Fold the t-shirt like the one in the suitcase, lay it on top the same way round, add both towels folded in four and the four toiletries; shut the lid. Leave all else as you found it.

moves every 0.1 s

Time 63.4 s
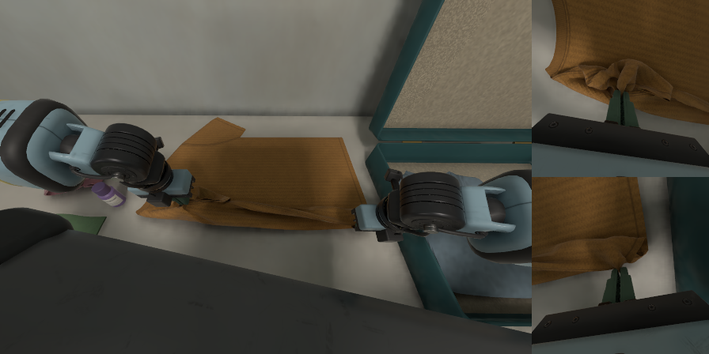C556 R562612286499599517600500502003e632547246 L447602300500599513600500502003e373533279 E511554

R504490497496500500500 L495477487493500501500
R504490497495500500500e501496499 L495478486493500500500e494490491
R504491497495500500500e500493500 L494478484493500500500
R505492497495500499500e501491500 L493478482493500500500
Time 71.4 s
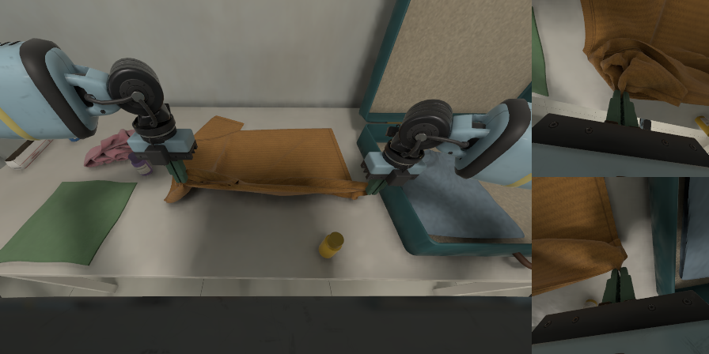C553 R573603314500600500600500501003e632542264 L449587312500600491600500501003e385523275 E500552

R500506487 L502520484504500500500e493504495
R500508486500500499500 L502521484504500500500
R500508487 L502520485503500500500
R500509486 L501521484503500500500
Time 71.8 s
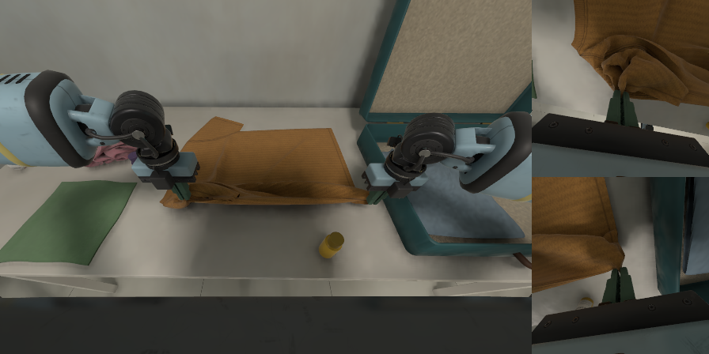C553 R573606308500600500600500501003e634543261 L450596305500600496600500502003e383525273 E500552

R500509486 L501521485503500499500
R500510486 L501521485503500499500
R500512487 L501522486502500500500
R500513487 L501522486
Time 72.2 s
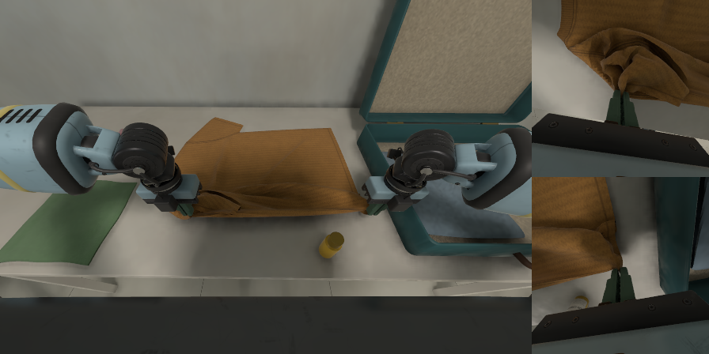C553 R573611302500600500600500501003e635544259 L450605299500600500600500502003e381530272 E500552

R501514487 L500522486
R501515487 L500521487
R500513489 L500518489e500505501
R500510492 L500513492e501503501
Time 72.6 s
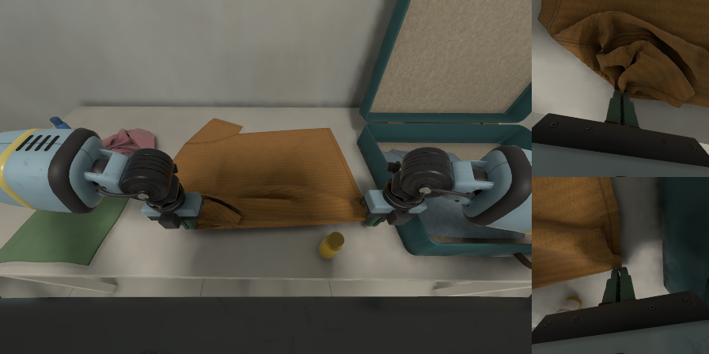C553 R573616297500600500600500501003e637547256 L450613294500600500600500502003e380534272 E500552

R500505496 L500506496
hold
hold
L500500500
L500500500500500500538
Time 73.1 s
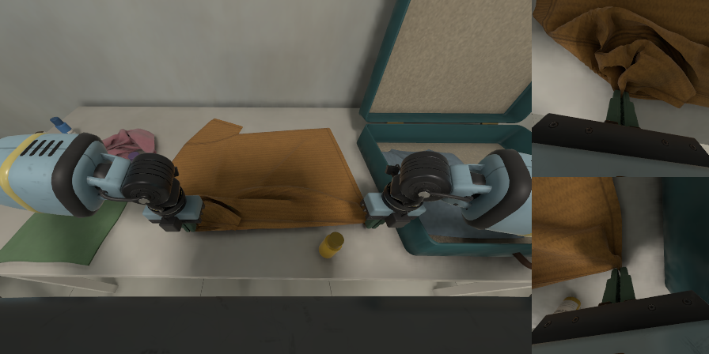C553 R573617296500600500600500501003e637547256 L450615293500600500600500502003e380535272 E500552

hold
hold
hold
hold
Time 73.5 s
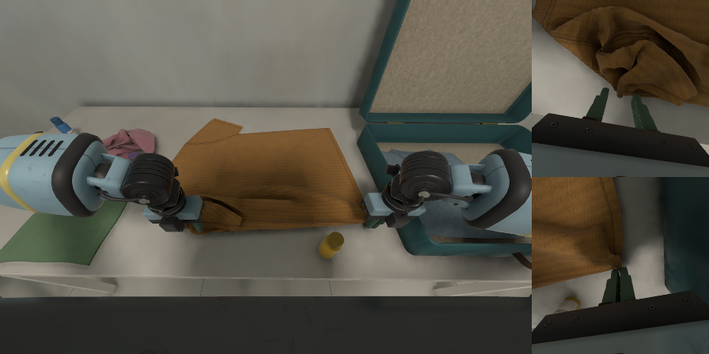C553 R573617296500600500600500501003e637547256 L450615293500600500600500502041e380535272 E500552

hold
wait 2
L500493500
L500485501
L499477501501500500500
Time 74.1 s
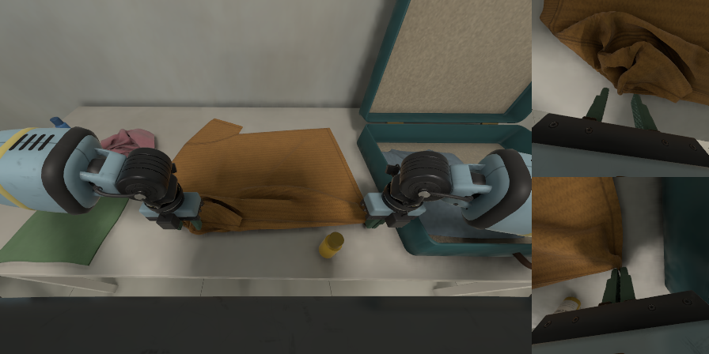C553 R573617296500600500600500501003e637547256 L450612293500600500600500502041e380533272 E500552

L498472500503501500500
L494469497505501501500
L490471495506500500500
L489477494505499500500
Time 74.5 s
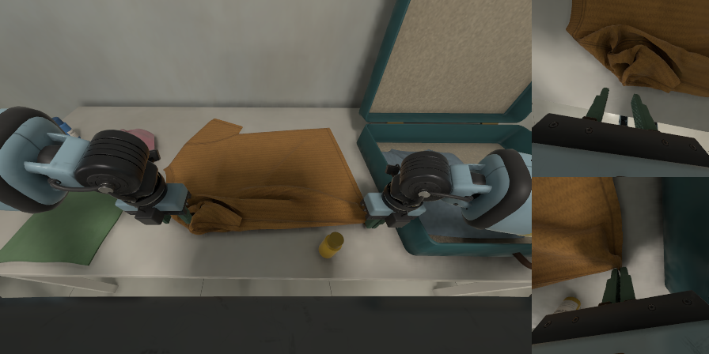C553 R573617296500600500600500501003e637547256 L447598292500600508600500501041e376528266 E500552

L491484495503500500500e492491487
L495492497
L498498499501500500500
L500500500
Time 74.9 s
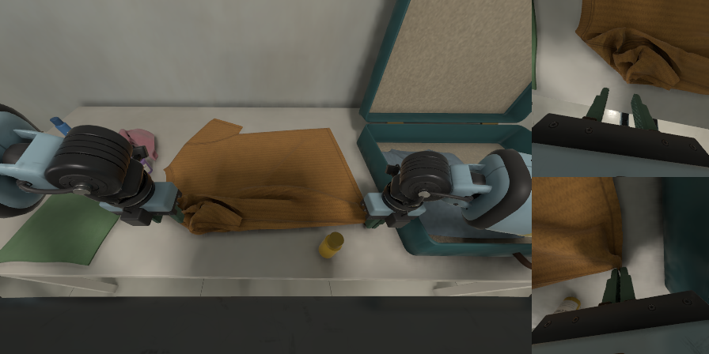C553 R573617296500600500600500501003e637547256 L445595291500599510600500501041e373526262 E500552

hold
hold
hold
L502505500501500500497
L505511499502500500493
